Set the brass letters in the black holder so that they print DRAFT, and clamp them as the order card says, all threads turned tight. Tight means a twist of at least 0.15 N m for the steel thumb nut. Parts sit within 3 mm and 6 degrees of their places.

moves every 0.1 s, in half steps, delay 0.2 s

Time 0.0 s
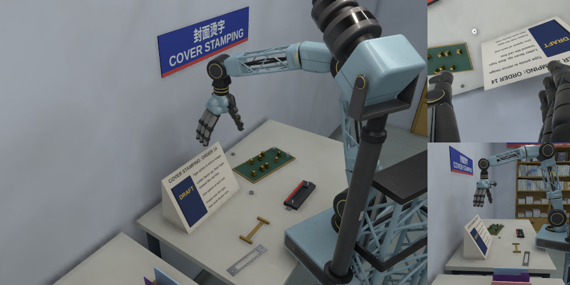C532 R506678566500600501413500451152t500408676i530590678m500590678r470590678e606587510

hold
B495500500
B482500500
B466500500
B454500500
B449500501
B450500501
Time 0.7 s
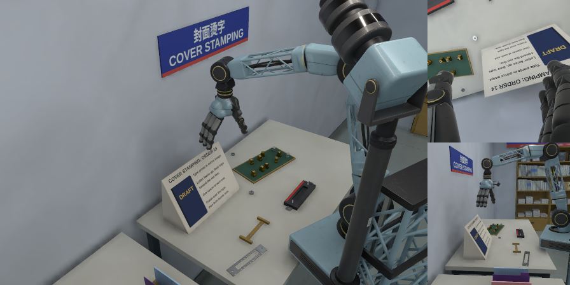C532 R512678555500600500413500451152t500408676i530590678m500590678r470590678e612587499

B458500501
B472500500
hold
hold
hold
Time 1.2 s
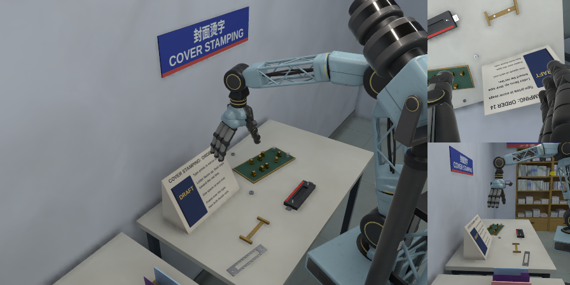C532 R521678539499600501413500451152t500408676i530590678m500590678r470590678e621587483

hold
hold
hold
Ri500501500r500501500
Ri500508497r500508497
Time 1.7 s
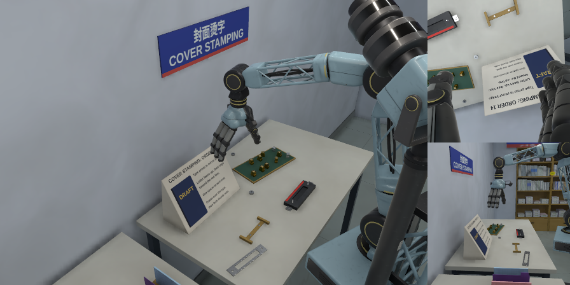C532 R521678540500600501413500451152t500408676i530590678m500590678r470590678e620587483

Ri500517491r500517491
Ri500528483r500528483
Ri500523485r500523485
Ri500517487r500517487
Ri500509493r500509493
hold
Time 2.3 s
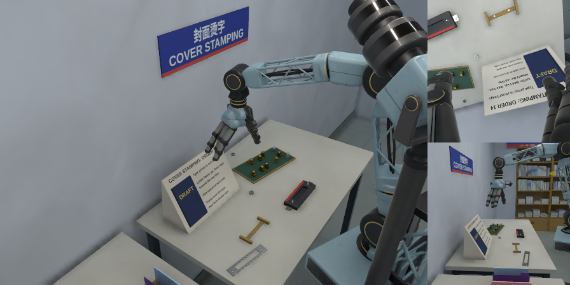C532 R521678540500600501413500451152t500407676i530618662m500590678r470618662e620587483

hold
R512510516500496500500t500503500m500498500
R528522535500494500500t500506500m500494500
R542534554499492502500t500509500m500491500
R550540566499488502500t500510500m500490500
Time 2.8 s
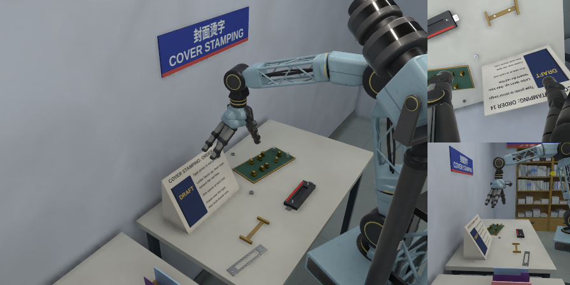C532 R523679542500600501414500449152t500409676i530625657m500589678r470625657e621587484

R553544572499486502500t500510499m500490499
R555546573499488502500t500509499m500490499
R556546571499488502500t500507500m500490500
R556544571500488500500t500506500m500490500
R555546573500486500500t500506500m500489500
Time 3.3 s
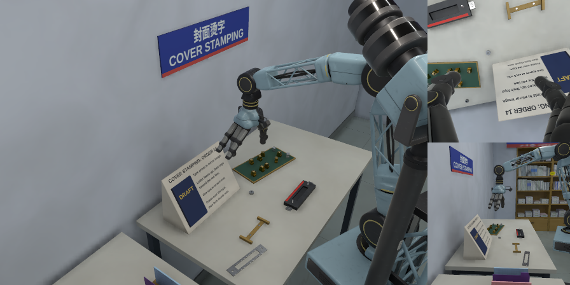C532 R536690559498600499420498440125t500424676i530625657m500572678r470625657e623588489

R555546573499486502500t500507500m500489500
R555546573499488502500t500508500m500489500
R556544571500488500500t500508499m500489500
R554544570500488500500t500509500m500488500
R553544572499488502500t500509500m500488500
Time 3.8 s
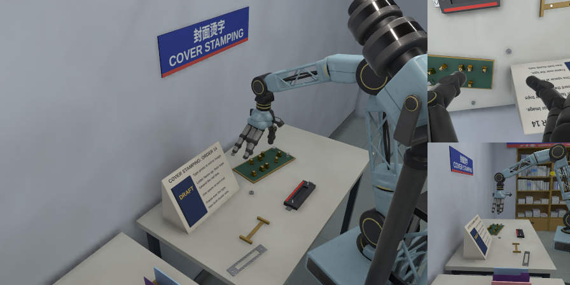C532 R551703578497600497428496431100t500433676i530625657m500556678r470625657e623591500

R555546573501488503500t500509500m500488500
R555546573502486501500t500509500m500489500
R556544571500486500500t500509500m500489500
R555546573500488500500t500509500m500488500
R555546573499488502500t500510500m500488500
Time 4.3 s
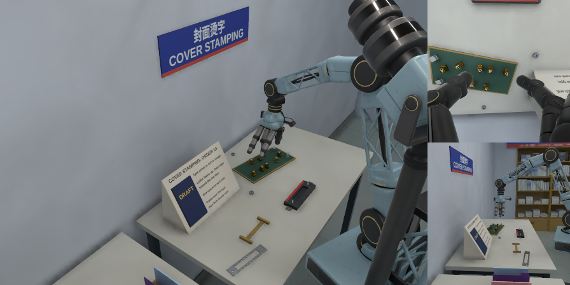C532 R565715597497600496437495422070t500445676i530625657m500539678r470625657e625596514

R554546570499488502500t500511500m500495500
R553544572500488500500t500512500m500495500
R554546570500486500500t500512500
R554548570500486500500t500512500
R553550567502488501500t500512500
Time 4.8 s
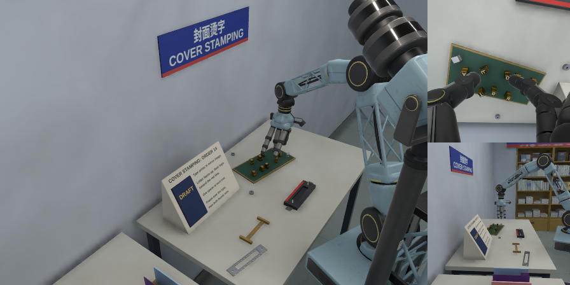C532 R580727616497600494447494416044t500459676i530625657m500527678r470625657e628604530

R543554556502490501500t500507498i500498502m500488497r500498502
R531556542500490500500t500501500i500499500m500499500r500499500
R518548528500492500500t500502500
R510536513502496501500t500502500i500501499m500506501r500501499
R504516502502498501500t500503500i500503497r500503497
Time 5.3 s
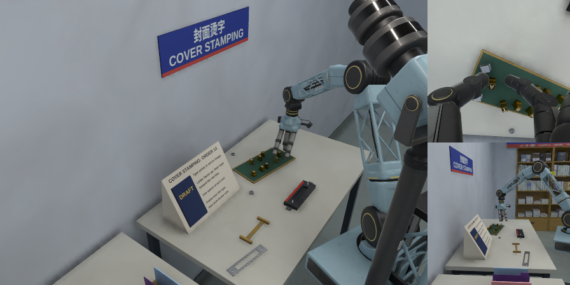C532 R592741631497600493456492410026t500471676i530623659m500520677r470623659e632614544

Ri500503497r500503497
Ri500505496r500505496
hold
Ri500505496r500505496
hold
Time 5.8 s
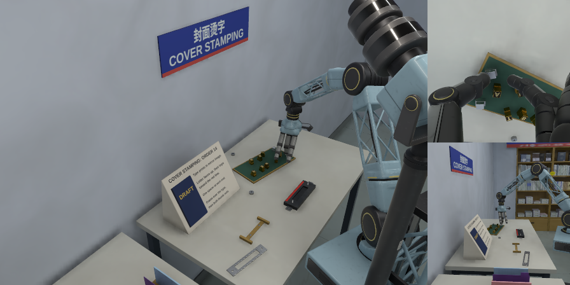C532 R592744632497600493458493410028t500473676i530621660m500525678r470621660e632615545

R500504504500488500500
R502510514501468498500
R504518519501464498500
R504524515
R502524505
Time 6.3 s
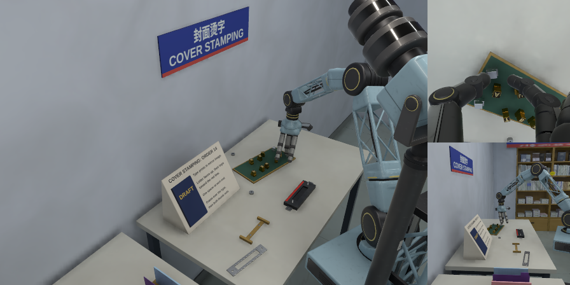C532 R593746634499600493471493405028t500473676i530625657m500525678r470625657e633617548

R499520502
R500512500502500501500
R500504500
hold
hold
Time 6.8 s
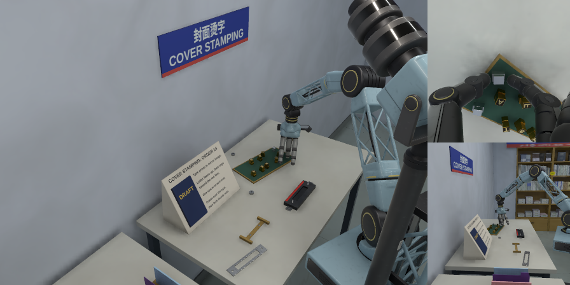C532 R593751635499600494475494403028t500473676i530625657m500525678r470625657e633619550

hold
Rt500503500m500497500
Rt500504500m500496500
Rt500504500m500496500
Rt500504500m500496500
Rt500504500m500496500
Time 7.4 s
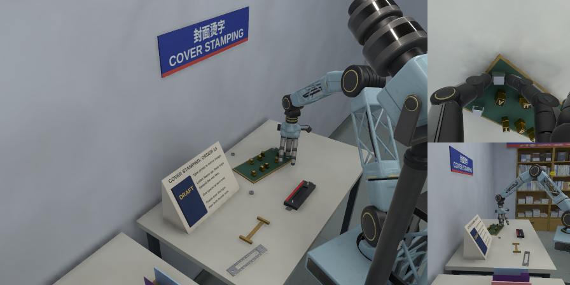C532 R593750635499600494475494403022t500476676i530625657m500522678r470625657e633619550

Rt500504500m500496500
Rt500501500m500499500
Rt500502499i500499501m500496498r500499501
Rt500505498i500495504m500491497r500495504
Rt500508497i500493506m500487495r500493506
R500492500i500493506r500493506
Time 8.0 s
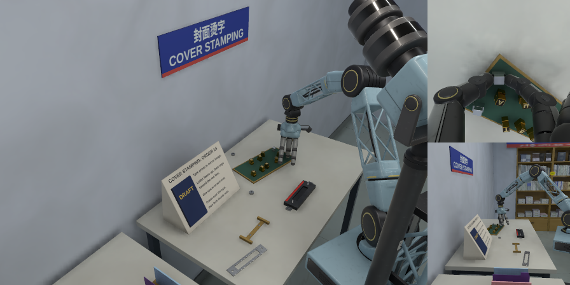C532 R593750635499600494475494403016t500479676i530624657m500518678r470624657e633619550

R500478500t500508497i500492506r500492506
R501456494500508500500i500492506m500489496r500492506
R499438482498524499500i500492506r500492506
R498440451498546499500i500492505r500492505
R493458412499564497500i500492505r500492505
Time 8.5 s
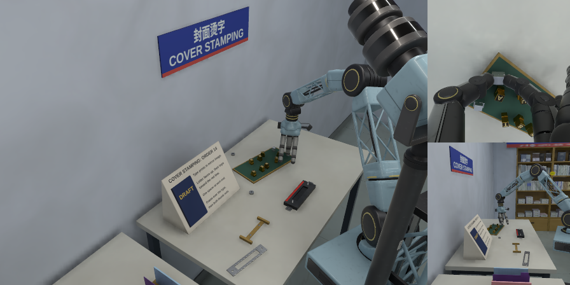C532 R593744634498600494471494404014t500480675i530613667m500517677r470613667e633615545

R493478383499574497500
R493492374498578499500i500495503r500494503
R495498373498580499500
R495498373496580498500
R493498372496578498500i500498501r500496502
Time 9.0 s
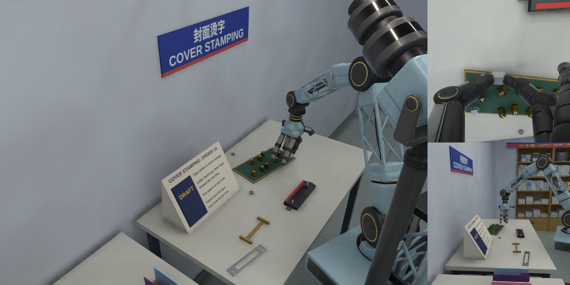C532 R591737608495600495421494440014t500480675i530603673m500517677r470602673e630599521

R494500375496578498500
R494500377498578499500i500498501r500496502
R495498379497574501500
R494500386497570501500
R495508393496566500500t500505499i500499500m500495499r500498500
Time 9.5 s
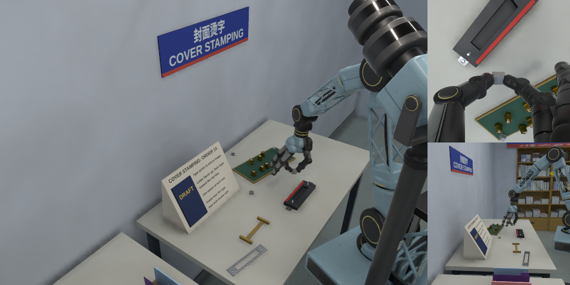C532 R589737575493600499401493508006t500483674i530600674m500512676r470597676e629589496

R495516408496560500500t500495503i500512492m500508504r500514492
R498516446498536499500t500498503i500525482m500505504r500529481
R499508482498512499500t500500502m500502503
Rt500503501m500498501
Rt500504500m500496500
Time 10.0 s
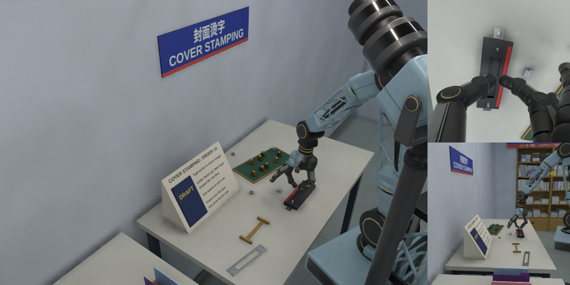C532 R588739554493600502415493553005t500484675i530616664m500512677r470615665e631586483

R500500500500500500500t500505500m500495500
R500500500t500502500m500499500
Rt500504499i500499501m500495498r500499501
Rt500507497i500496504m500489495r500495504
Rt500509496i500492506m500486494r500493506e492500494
